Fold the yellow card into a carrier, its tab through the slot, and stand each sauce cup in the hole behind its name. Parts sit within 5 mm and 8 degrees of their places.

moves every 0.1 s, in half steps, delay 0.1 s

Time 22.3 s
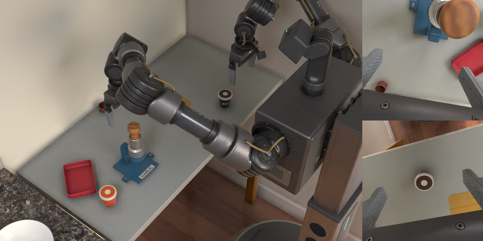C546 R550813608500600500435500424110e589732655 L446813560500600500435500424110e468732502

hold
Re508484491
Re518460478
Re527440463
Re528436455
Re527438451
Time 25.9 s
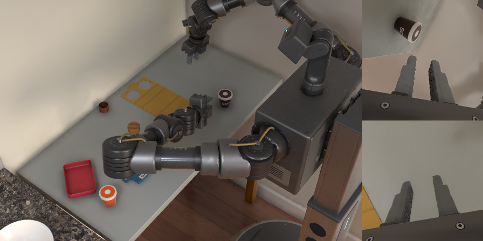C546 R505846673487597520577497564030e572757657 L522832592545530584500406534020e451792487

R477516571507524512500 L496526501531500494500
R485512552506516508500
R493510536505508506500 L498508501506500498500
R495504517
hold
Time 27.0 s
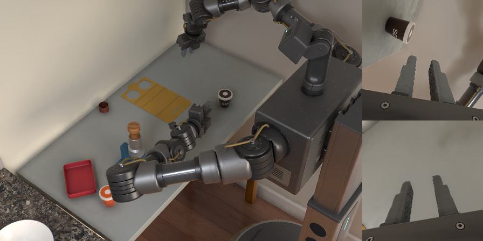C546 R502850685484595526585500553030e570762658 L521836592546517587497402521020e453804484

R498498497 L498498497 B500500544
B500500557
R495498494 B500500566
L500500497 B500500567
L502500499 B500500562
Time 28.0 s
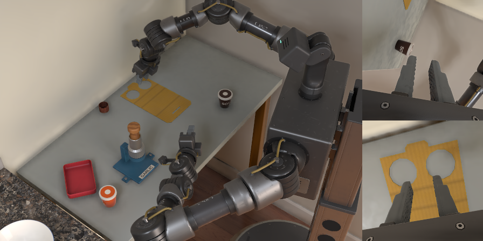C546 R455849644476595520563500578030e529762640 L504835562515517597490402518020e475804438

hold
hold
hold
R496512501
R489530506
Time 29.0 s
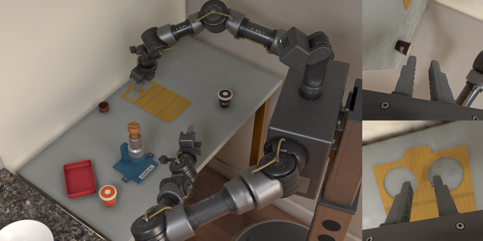C546 R452860647477595519563500578030e526772638 L504836563515517597490402519020e474804438

R500514500e500510500
R505506496499500498500
R510504490495500494500
R519504482490500487500
R529506475486500483500
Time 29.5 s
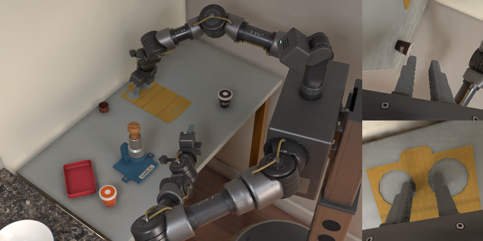C546 R452864647478596518563500577030e525775638 L504836563515517597490402519020e474804438

R535506473484500480500
R536506472483500478500
R535506473483500478500
R533506474484500480500
R527504479488500484500
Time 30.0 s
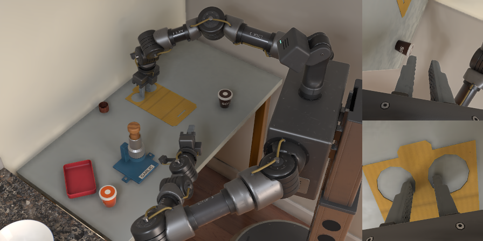C546 R460864641494600505563500577030e523776634 L504836563515517597490402519020e474804438

R520504484491500489500
hold
hold
hold
R498500501499500498500
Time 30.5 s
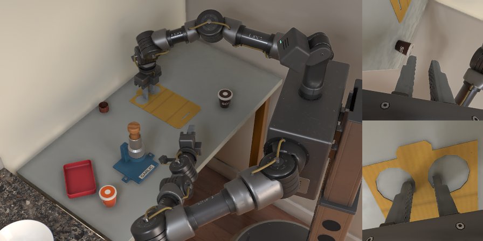C546 R462865638499600501564500577030e523777633 L504836563515517597490402519020e474804438

R494498505
R491498505
R494500505
R497502502
R500504503
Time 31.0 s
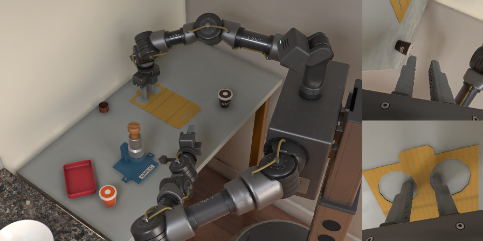C546 R461865639500600500564500577030e521778630 L504836563515517597490402519020e474804438

R500504500
hold
R500504500500500500497
hold
hold
R500504500500500500497
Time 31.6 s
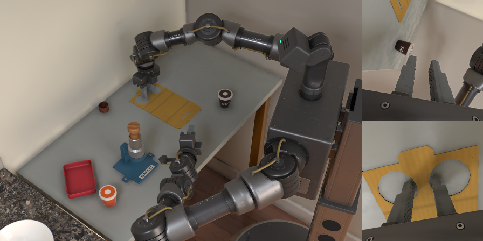C546 R461865639500600500564500577027e521778630 L504835563515517597490402519020e474804438

hold
R500504500500500500497
hold
hold
R500502500
R500492500
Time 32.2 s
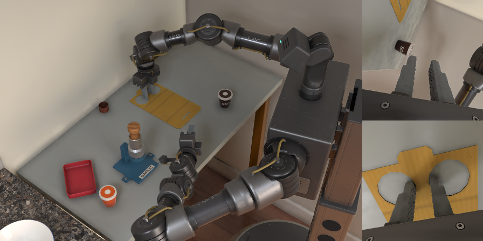C546 R461865639500600500564500577022e521778630 L504835563515517597490402519020e474804438

R503478500
R509464498500504500500
R519456492500508500500
R530450487500512500500
R540450484500514500500
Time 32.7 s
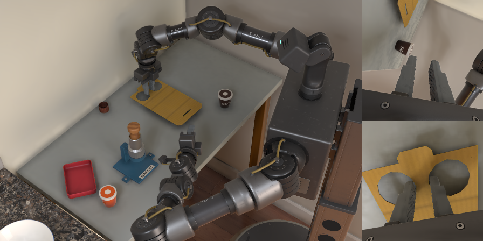C546 R464856638500600500567500574022e525771635 L504835563516517597490402519020e474804438

R551450481500518500500
R558450477500522500500e545446554
R561450475499522498500e544448547
R565454472499522498500e542446538
R563462474499522498500e542450531
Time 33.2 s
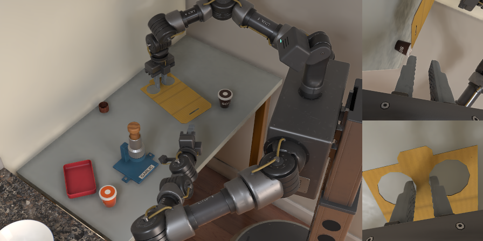C546 R478844632500600500579500562022e535759648 L504835563516517597490402519020e474804438

R560466473499522498500e539458528
R553470477499520498500e533464520
R545476483499518498500e528466513
R533482487499512498500
R523490490499508498500
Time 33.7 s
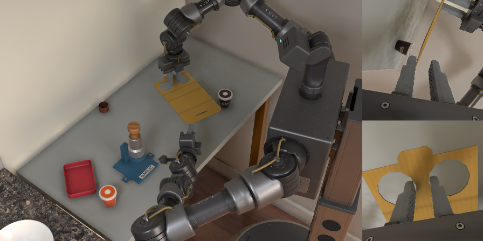C546 R490838627500600500588500548022e543749652 L504835563516517597490402519020e474804438

R511494494
R504498499500502500500
hold
hold
hold
R500500500500500500497 L501502512508500504500
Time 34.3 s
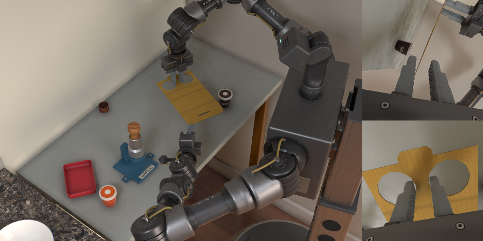C546 R492837626500600500588500547022e544749653 L504836563515517597490402519020e474804438

R500500500500500500496 L503504526517500509497
R500500500500500500508 L502508542525498513500
L503506549527498515500
R500500500 L505504545520498510500
L506502533
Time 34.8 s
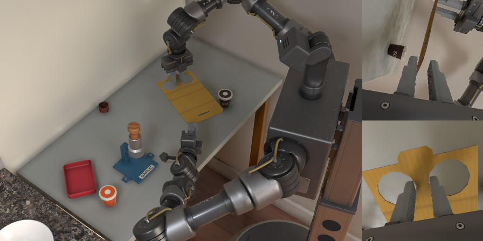C546 R492837626500600500588500547022e544749653 L504837570514504599498400504017e475815444

L504500518504500502500
hold
L500500500500500500497
L500500500499500498496
hold
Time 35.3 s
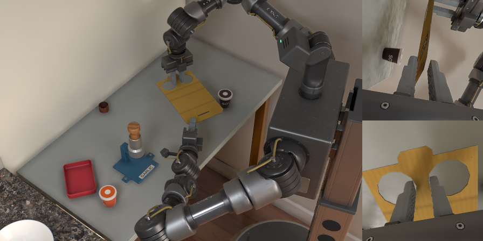C546 R492837626500600500588500547022e544749653 L505837575514500599500400500017e475819449

L500498500500500500497
hold
L500500500500500500497
L500500500
L500500500500500500497
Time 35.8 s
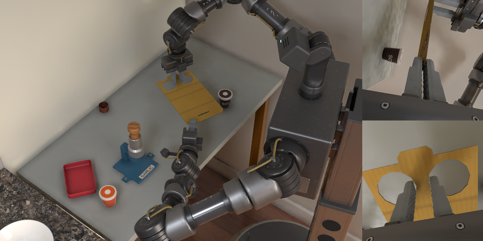C546 R492837626500600500588500547022e544749653 L505837575514500599500400500004e475819449

hold
R500500500500500500510
R500500500500500500506
hold
hold
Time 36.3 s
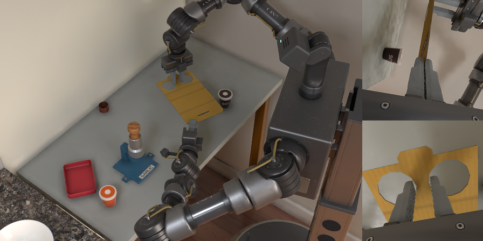C546 R492837626500600500588500547032e544749653 L505837575514500599500400500000e475818449

R500498500500500500520
R500494500
R498490504
R493488513
R487488525
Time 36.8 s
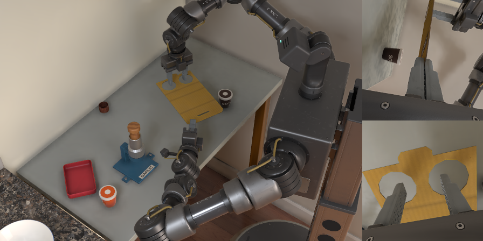C546 R491835627500600500588500547052e544748652 L505837575514500599500400500000e475819449

R480494539
R474500548
R476504544
R483502531
R492500516
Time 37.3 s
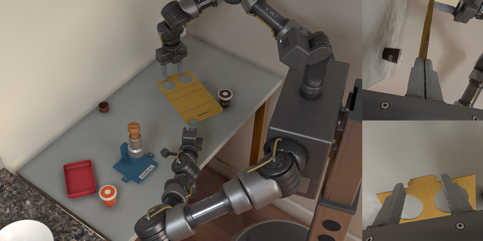C546 R486835637501600500588500547052e543749652 L505837575514500599500400500000e475819449

hold
hold
hold
R500510500
R500520497500500500497
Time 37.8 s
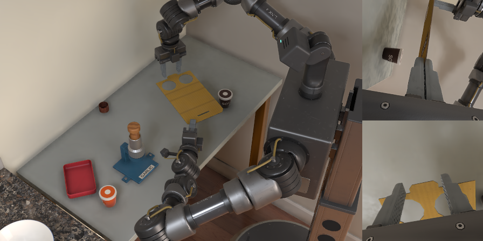C546 R486835638500600500588500547052e543749652 L505837575514500599500400500000e475819449

hold
hold
hold
R502500499500500500497
R500500500
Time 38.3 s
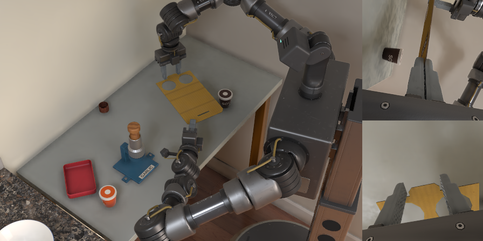C546 R486838637500600500588500547046e543751652 L505837575514500599500400500000e475819449

R500500500500500500497
hold
R500500500500500500497
hold
R500500500501500502500
R500506500505500503500 L500508500493500498500
R500516500509500505500 L500514500485500494500
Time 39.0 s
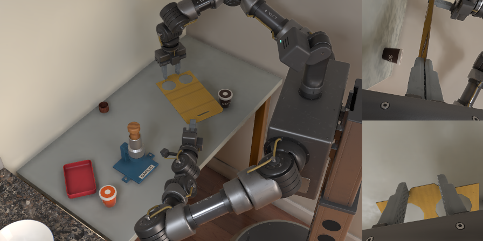C546 R485838637500600501588500547043e543751653 L505837575514500599500400500000e475818449

R502526499517500509500 L500524500475500487500e485464510
R502532499523500513500 L500530503468500482500e480452516
R503532498527500515500 L498532504464500480500
R503530498527500515500 L498530504462500481500
R505526493530500515500 L497526505462500481500
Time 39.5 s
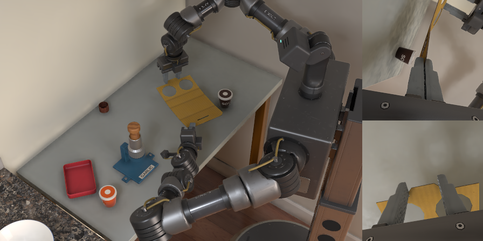C546 R486844637490598518589500547043e541753651 L505843575516521596487404524000e471808453

R505522493531500517500e472500464 L496524508462500481500
R505520491534498517500 L496522508462500481500
R506518488534498517500 L496520511464500483500
R509512483534498517500e455496426 L496514511464500483500
R511502481530498515500e458486414 L494510512464500483500
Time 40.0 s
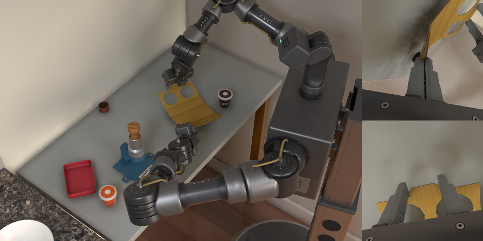C546 R487849636478588542589500546043e534753643 L504848576521545587473417549000e467795461

R515478473521498511500e473464417 L493504513464500483500
R518458465e494444434 L494502512466500483500
R525450455491500492500e519434472 L494502515472500487500
R527458451474500483500e537442514 L494506515477500490500
R526470449463500478500e545460548 L495508514484500492500
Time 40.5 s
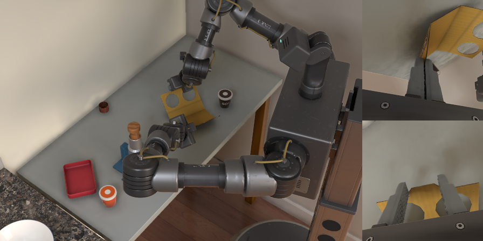C546 R491842628472580553589500546044e532741628 L503850578530565569462441572000e466780476

R526480449460498478500 L495508514488498494500
R528488445459498476500e534498557 L496508511495498497500
R532496437457500478500 L496508511499498498500
R534508433457500478500 L496506508500498500500
R533518436458498479500 L496506508
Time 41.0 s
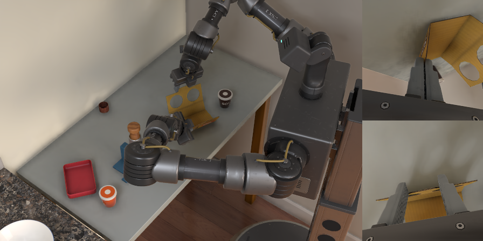C546 R498837615487596526589500546044e539739639 L502852580533570563460450577000e467778480

R530528441464498480500
R528538448468498482500 L498502504
R526544452477500487500
R522542457487500493500
R524534456
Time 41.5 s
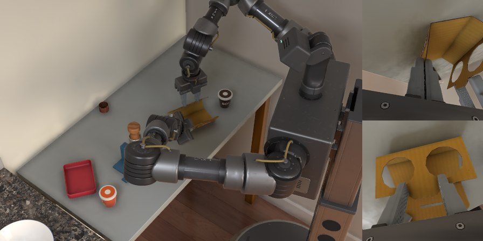C546 R504844604498600503588500547044e539746644 L502853580533570563460450577000e467779480

R524522453
R524514459
R517510469
R505510491
R498508507499500498507
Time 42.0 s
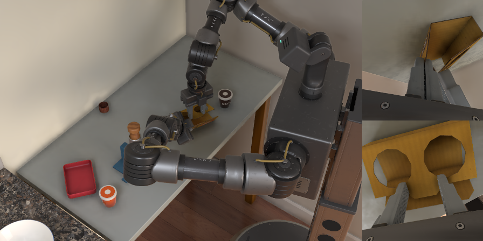C546 R509850593500600501589500547043e534750640 L502853580533570564459450576000e467779480

R494512512
R496516508
R499520506e496510501
R501520507e497508502 L500502500
R506512518
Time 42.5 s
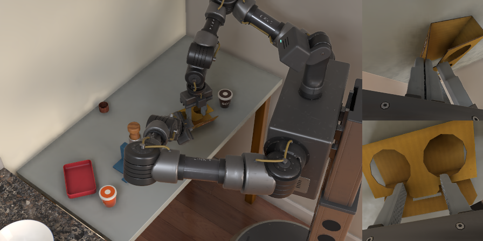C546 R508853595500600500589500546050e534753642 L502853580532570564459449576000e466779480

R512506531
R508500539
R498500537
R493500523
R496500511
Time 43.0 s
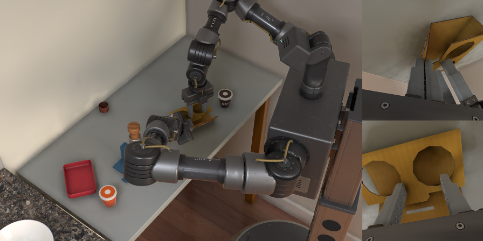C546 R509854602500600500589500546050e537753647 L502853581532570564459449576000e466779480

hold
hold
hold
R495500507
R491500515
R491500515
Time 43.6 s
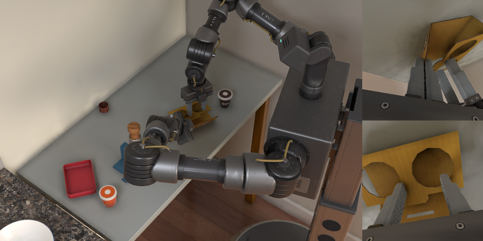C546 R509854604500600500589500546050e538753648 L502853581532570564459449576000e466779480

R493502511498500501500
R497502505495500509500 L500500503493500495500
R500504500492500516500 L497498505485500491500
R509504488494500515500 L496496508477502487500
R516504475495498509500 L494496512472502487500
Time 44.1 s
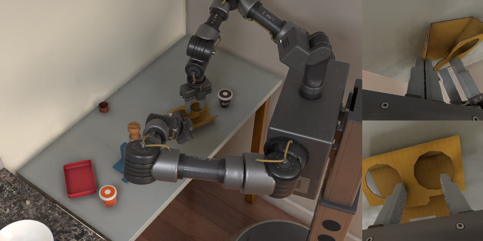C546 R508855605494600497588507546050e541755653 L501852581535572560458455579000e467776483

R513502472 L494496515468500482500e515466565
R510500477 L492496516464498480500e518470572
R507498487 L491498517461500480500
R505498493 L491500517461500480500
R502500496 L492500516466500483500
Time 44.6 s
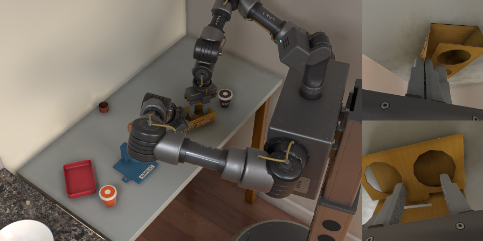C546 R511854600491599495588510547050e540755651 L499851585547580537454486588000e472770500

R502500496 L494502515475498487500
L497502510487498493500
R500500497
hold
hold
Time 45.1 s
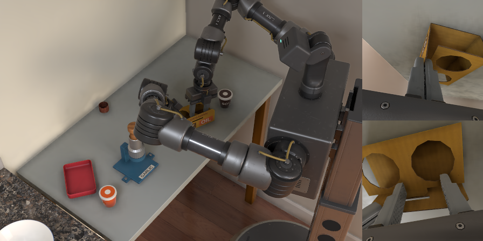C546 R511854600491599495588510547050e540755651 L498851587553581525453503588000e475770508

R500500500505502491500
R500500500511500481500
R497498500511492481500e474484457
R497498502507484487500
R495498507503474495500
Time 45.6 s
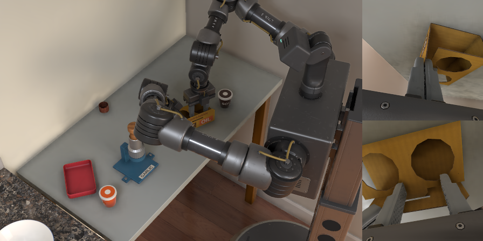C546 R511854600500600500587500549050e536753646 L499851587553581526453502588000e474770508

R495500509502466499500
R495500509498460501500
R493500508497460502500
R495502507493468508500
R497504502489480511500
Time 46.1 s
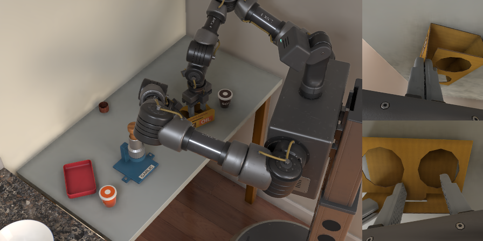C546 R510854601502600501570498571050e536752645 L498851587553581526453502588000e474769508

R498504501487490513500
R498502501487496510500
R500502500492500506500
hold
hold
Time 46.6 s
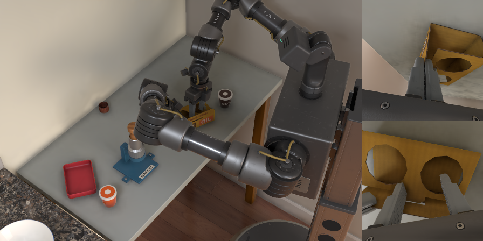C546 R509855602493599492563511577050e541755653 L499851587553581526453502588000e474769508

hold
R500500500
R502500499500506500500
R503500498500520500500
R505500496500530500500e498494494
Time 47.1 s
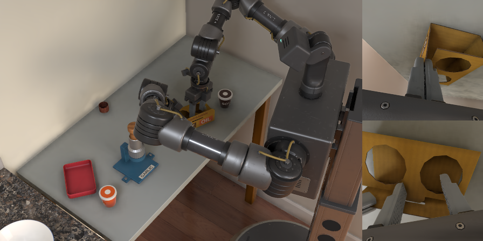C546 R509855601493599492567511574050e541755653 L499851587553581526453502588000e474769508

R503500495500532500500
R503500495500530500500
R505500493500530500500
R503500495500530500500
R503500495500526500500
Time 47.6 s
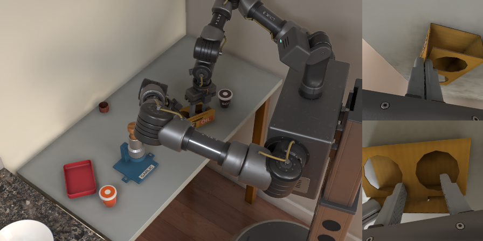C546 R510855600491599494582511556050e540754651 L499851587553581526453502588000e474770508

R502500496499518498500
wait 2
R502500499
hold
R502498499 L498502501500498500514
R500490500
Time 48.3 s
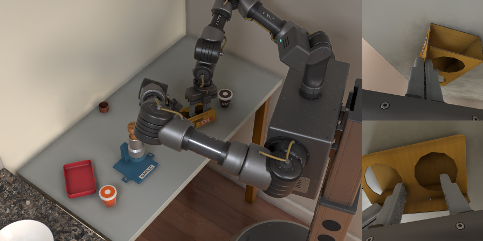C546 R511855600491599495588511547050e540754651 L499851587553581525454503589000e475769508

R500478503
R498460507502498499500 L502498499503498500500
R500446513502492499516 L502496499504500502500
R510434520503476495500e535448506 L500492497
R528434529504456492500e545444508 L500484497501500502500
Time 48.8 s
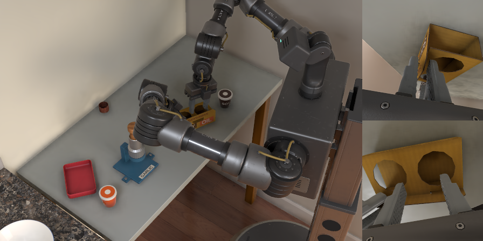C546 R511846602492600495586510550051e545747652 L498851587553581527453501588014e474769507

R549444540506434488500 L500468497501500502500
R568458551506420485500 L502456496501500502540
R580478560504412482500 L510452484501500502540
R586498565501408479500 L521458466500500500540
R580518560498412478500e532506528 L536472442500500500540
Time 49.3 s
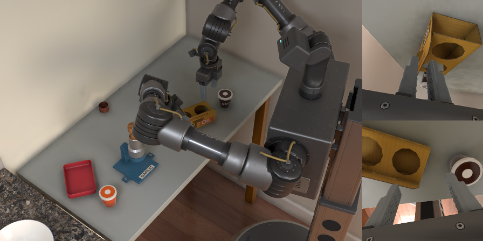C546 R525836613505600498542499591066e557739659 L500842584551581528453500588014e473763502

R568530548497420480500e516512520 L542486421499500498540
R549532533496436485500e504514512 L537496408500500497540
R529528521497456490500e496516508 L525500409502500499539
R513516510498478494500e495512504 L516502426
L511502449
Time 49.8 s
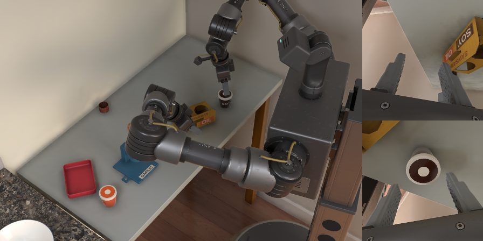C546 R538842623519598502488500599066e559742662 L508840565552581528453499588064e469762482

L506502475
hold
hold
hold
hold
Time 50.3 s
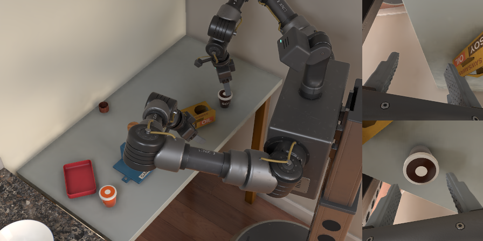C546 R538842623519598502487500599066e559742662 L509840560552581528453499588066e469762479

R500512500
R499526498500500500497
R499540498
R499546498
R500540500
